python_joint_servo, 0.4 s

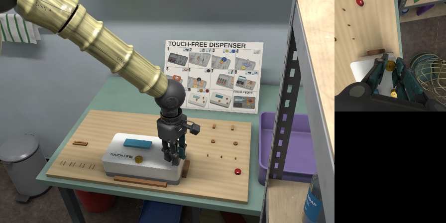R joints 143 9 -52 114 38 -42 47, 488 -657 145, 1 1 -100, -82 58 0, 22. Torso joints 597. Base. Camera -252 -736 866, 80 10 -59, 6 -99 -8
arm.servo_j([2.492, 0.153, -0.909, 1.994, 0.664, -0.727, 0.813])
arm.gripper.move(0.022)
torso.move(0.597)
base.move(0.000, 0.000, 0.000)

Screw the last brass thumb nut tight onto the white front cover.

arm.servo_j([2.490, 0.152, -0.903, 1.999, 0.669, -0.716, 0.813])
arm.gripper.move(0.012)
